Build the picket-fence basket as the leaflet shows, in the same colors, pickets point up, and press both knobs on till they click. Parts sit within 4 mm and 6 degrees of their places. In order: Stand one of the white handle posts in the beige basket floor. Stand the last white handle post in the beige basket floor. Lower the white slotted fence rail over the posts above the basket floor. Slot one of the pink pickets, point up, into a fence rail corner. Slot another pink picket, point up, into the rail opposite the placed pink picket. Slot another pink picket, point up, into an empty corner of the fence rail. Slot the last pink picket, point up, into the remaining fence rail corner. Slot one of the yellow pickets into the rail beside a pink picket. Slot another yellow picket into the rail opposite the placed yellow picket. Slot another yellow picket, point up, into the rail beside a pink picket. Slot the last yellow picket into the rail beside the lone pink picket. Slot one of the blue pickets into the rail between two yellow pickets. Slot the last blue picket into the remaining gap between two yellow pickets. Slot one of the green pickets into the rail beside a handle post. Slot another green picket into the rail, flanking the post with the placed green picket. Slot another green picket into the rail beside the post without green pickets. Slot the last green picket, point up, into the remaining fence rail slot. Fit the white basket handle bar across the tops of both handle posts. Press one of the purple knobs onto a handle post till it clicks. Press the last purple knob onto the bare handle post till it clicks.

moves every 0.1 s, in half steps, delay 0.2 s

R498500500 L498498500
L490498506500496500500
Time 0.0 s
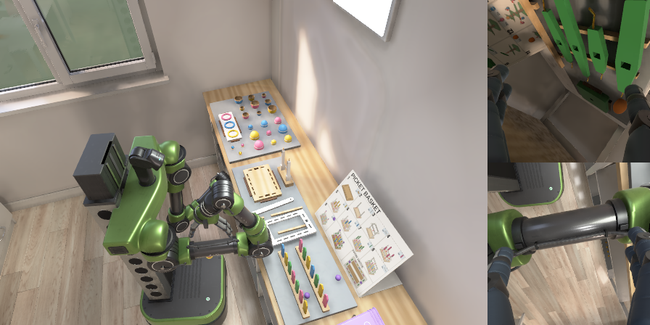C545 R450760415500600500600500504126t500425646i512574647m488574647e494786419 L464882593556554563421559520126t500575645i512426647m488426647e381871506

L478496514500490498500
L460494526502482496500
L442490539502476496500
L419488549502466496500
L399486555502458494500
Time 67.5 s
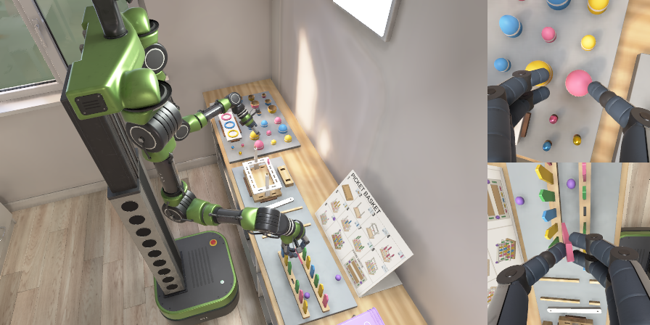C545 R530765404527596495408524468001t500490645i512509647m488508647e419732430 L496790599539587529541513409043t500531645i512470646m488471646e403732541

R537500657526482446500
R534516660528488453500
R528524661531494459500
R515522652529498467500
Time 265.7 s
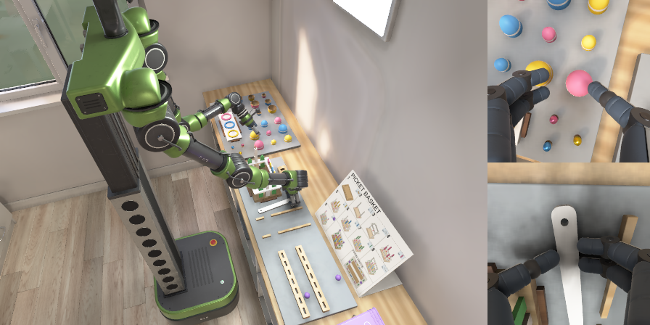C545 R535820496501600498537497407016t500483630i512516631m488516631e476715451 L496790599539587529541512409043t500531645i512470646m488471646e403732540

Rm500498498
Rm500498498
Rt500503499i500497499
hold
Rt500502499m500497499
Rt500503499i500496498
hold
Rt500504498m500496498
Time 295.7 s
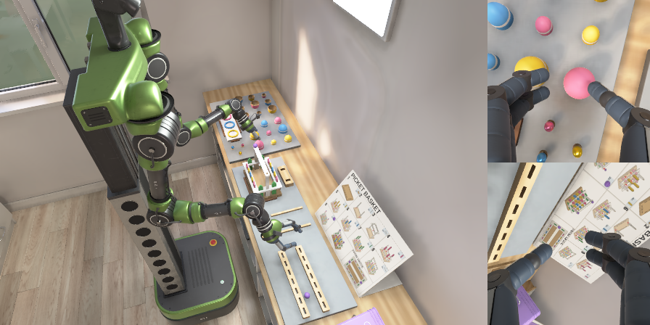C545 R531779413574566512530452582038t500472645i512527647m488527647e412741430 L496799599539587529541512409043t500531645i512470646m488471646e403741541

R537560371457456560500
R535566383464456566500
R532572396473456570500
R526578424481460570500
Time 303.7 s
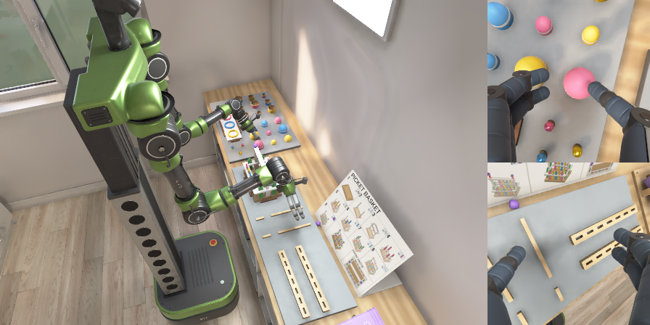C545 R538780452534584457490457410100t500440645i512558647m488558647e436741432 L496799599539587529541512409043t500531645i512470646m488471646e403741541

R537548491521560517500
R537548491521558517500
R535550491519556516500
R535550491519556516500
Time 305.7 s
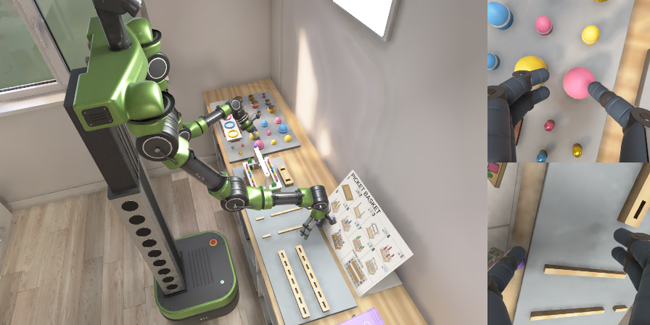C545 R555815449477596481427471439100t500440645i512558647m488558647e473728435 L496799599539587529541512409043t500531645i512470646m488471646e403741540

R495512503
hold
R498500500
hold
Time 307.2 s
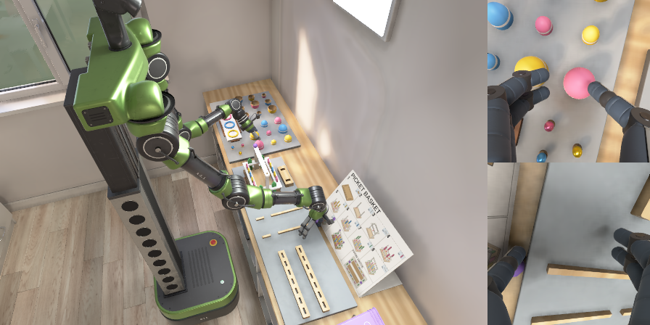C545 R553818453477596481427471439100t500440645i512558647m488558647e473728437 L496799599539587529541512409043t500531645i512470646m488471646e403741540

R495500513
R493498515
R493498515
R493498513
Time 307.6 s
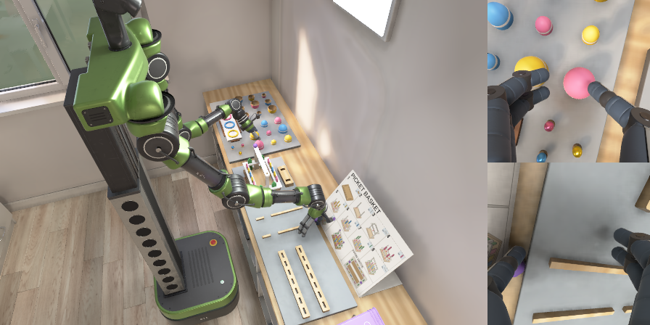C545 R553818455477596481427471439100t500440645i512558647m488558647e473728438 L496799599539587529541512409043t500531645i512470646m488471646e403741540

R495498513
R495498513
R495498513
R493498513
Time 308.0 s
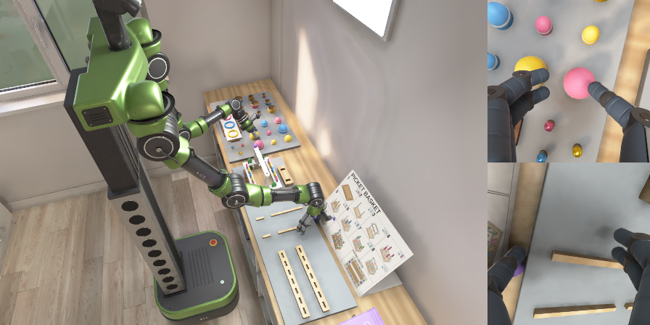C545 R552818457477596481427471439100t500440645i512558647m488558647e473728439 L496799599539587529541512409043t500531645i512470646m488471646e403741540

R493498513
R493498513
R495498513
R495500513
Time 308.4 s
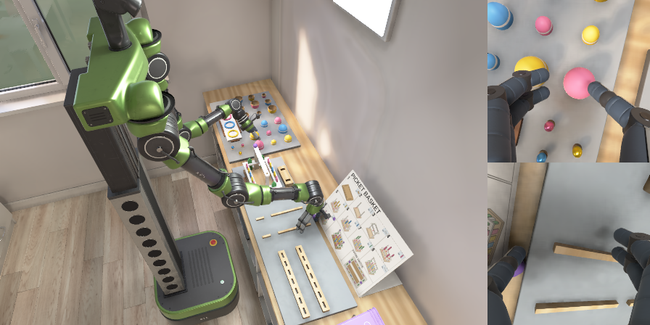C545 R551818460477596481427471439100t500440645i512558647m488558647e472728440 L496799599539587529541512409043t500531645i512470646m488471646e403741540

R495500513
R493498513
R493498513
R493498513
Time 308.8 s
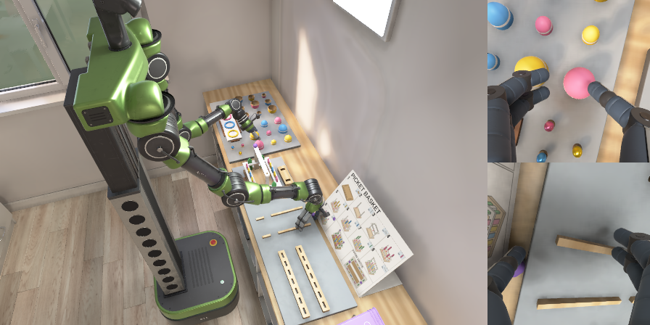C545 R551818462477596481427471439100t500440645i512558647m488558647e472728440 L496799599539587529541512409043t500531645i512470646m488471646e403741540

R495498513
R495498513
R493498513
R493498515
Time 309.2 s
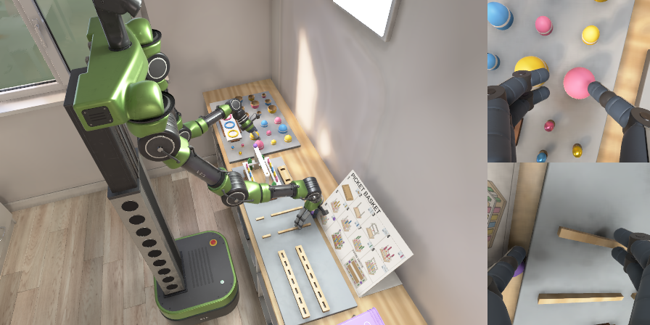C545 R550818464477596481427471439100t500440645i512558647m488558647e472728441 L496799599539587529541512409043t500531645i512470646m488471646e403741540

R493498515
R493498515
R493498513
R493500513
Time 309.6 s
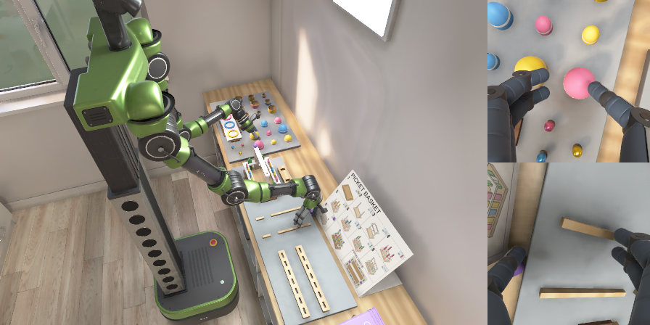C545 R549818467477596481427471439100t500440645i512558647m488558647e472728442 L496799599539587529541512409043t500531645i512470646m488471646e403741540

R494498511
R495498513
R496498509
hold
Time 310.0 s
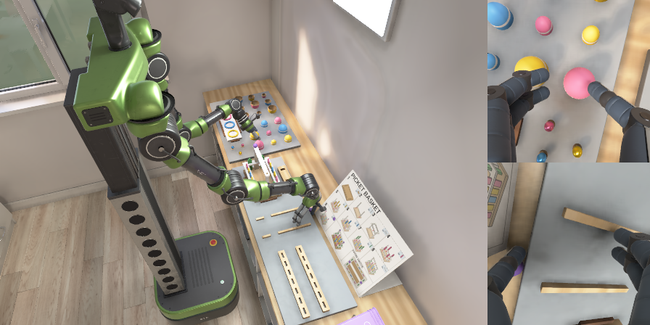C545 R549818469477596481427471439100t500440645i512558647m488558647e471729443 L496799599539587529541512409043t500531645i512470646m488471646e403741540

hold
hold
hold
hold
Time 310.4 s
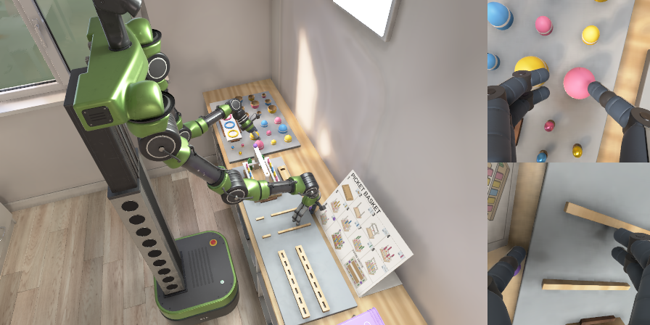C545 R548818470477596481427471439100t500440645i512558647m488558647e471728444 L496799599539587529541512409043t500531645i512470646m488471646e403741540

hold
hold
hold
hold
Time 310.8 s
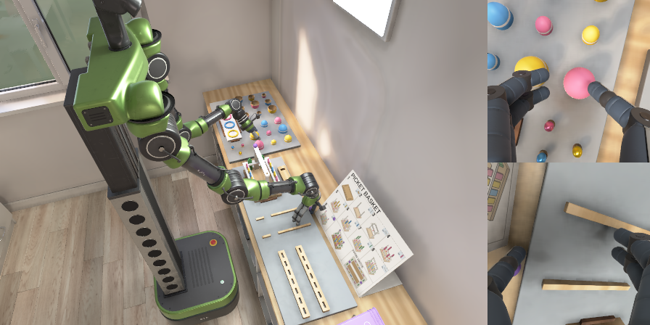C545 R548818470477596481427471439100t500440645i512558647m488558647e471728444 L496799599539587529541512409043t500531645i512470646m488471646e403741540

R495500503
R494502507
R493502513
R493500515
R493500515
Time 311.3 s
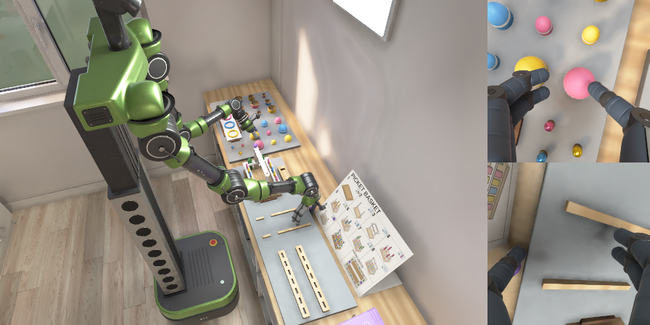C545 R548818471477596481427471439100t500441645i512558647m488558647e471728444 L496799599539587529541512409043t500531645i512470646m488471646e403741540

R493500513
R495500513
R496500511
R498500508
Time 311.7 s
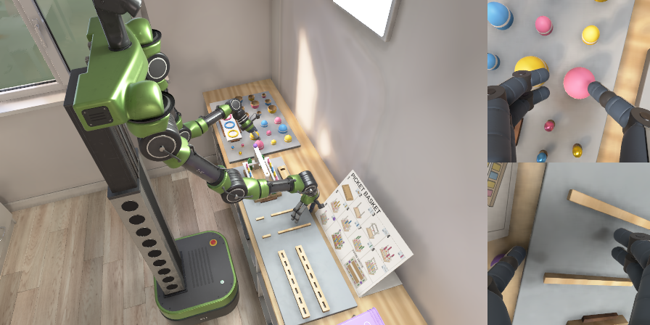C545 R547818473478596482427471439100t500441645i512558647m488558647e471728445 L496799599539587529541512409043t500531645i512470646m488471646e403741540

hold
hold
hold
R498498500
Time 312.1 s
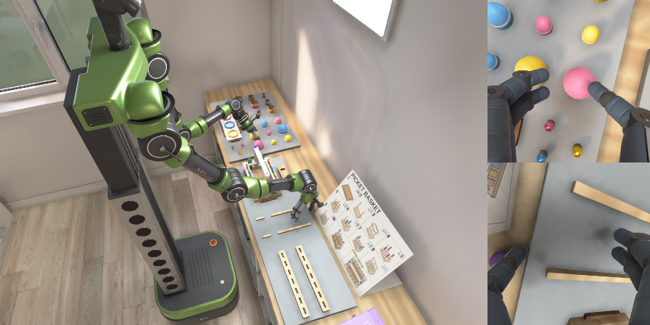C545 R547818475478596482426471439099t500441645i512558647m488558647e471728445 L496799599539587529541512409043t500531645i512470646m488471646e403741540

R500496502
R503496505
R506496509
R508496512
R508498512
R508498512
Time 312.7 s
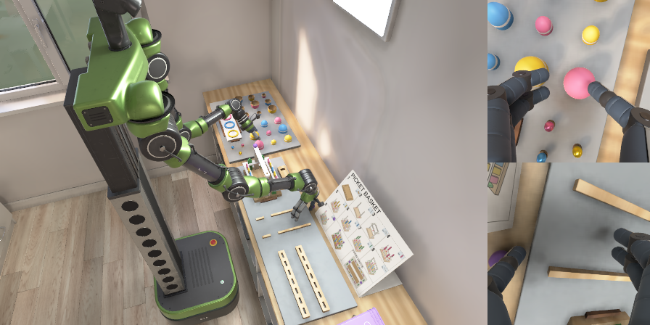C545 R548818476477596481427471439100t500441645i512558647m488558647e473727447 L496799599539587529541512409043t500531645i512470646m488471646e403741540

R508498512
R506498509
R503498505
R500494500
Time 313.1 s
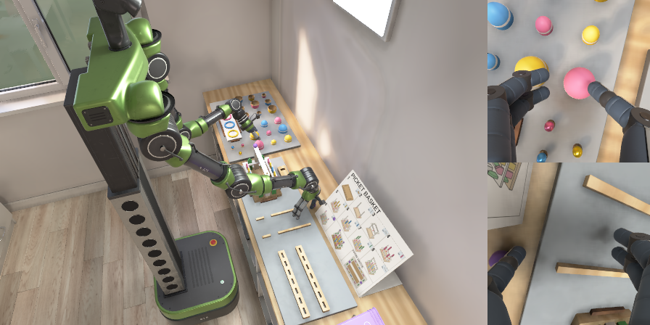C545 R550818478477596481427471439100t500441645i512558647m488558647e476725448 L496799599539587529541512409043t500531645i512470646m488471646e403741540

R498490498
R495482495
R495474495
R495478495
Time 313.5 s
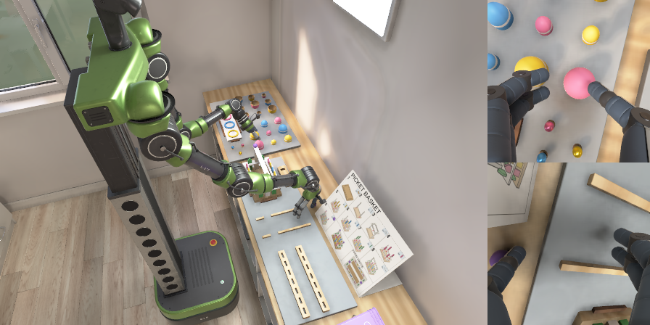C545 R550817479477596481427471439100t500441645i512558647m488558647e476725448 L496800599539587529541512409043t500531645i512470646m488471646e403741540

hold
R498494498
hold
hold
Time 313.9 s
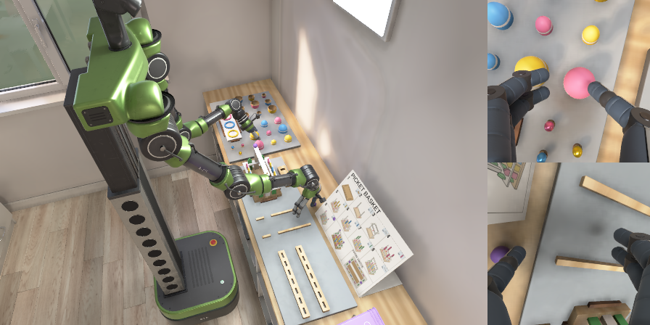C545 R550814478478596482427471439100t500441645i512558647m488558647e473726447 L496799599539587529541512409043t500531645i512470646m488471646e403741540

R502486502t500505500i500496500m500496500
R505476507t500512500i500488500m500488500
R512472513503502496500t500513500i500488500
R517476518504504493500t500512500i500488500m500488500
R522482521506506489500t500512500i500488500m500488500
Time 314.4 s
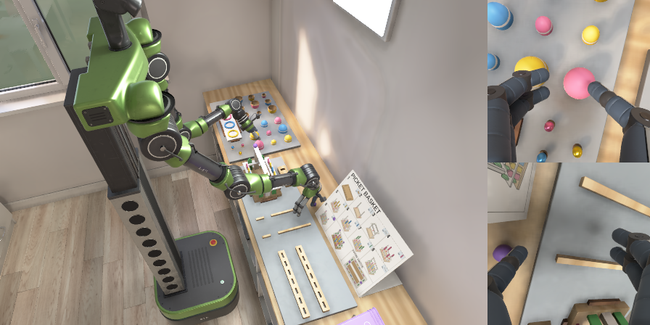C545 R550812479477596482427471439086t500448645i512551647m488551647e474726447 L496799599539587529541512409043t500531645i512470646m488471646e403741540

R524488523509506488500t500512500i500488500m500488500
R526492524511506486500t500512500i500488500m500488500
R526496524511506486500t500511500i500488500m500488500
R525498526511508486500t500508499i500494499m500494499
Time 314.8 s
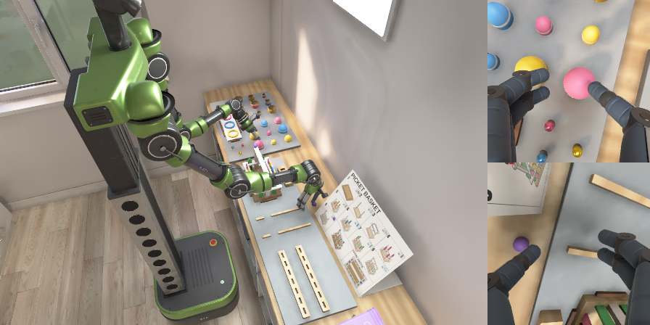C545 R554809482482597485424476440061t500460645i512539647m488539647e474726448 L496799599539587529541512409043t500531645i512470646m488471646e403741540

R525500526511508486500t500502500i500498500m500497500
R523502525511508486500t500506499i500496499m500495499
R524504523509508486500t500516495i500487497m500487497
R522504523509506486500t500504500i500497500m500497500
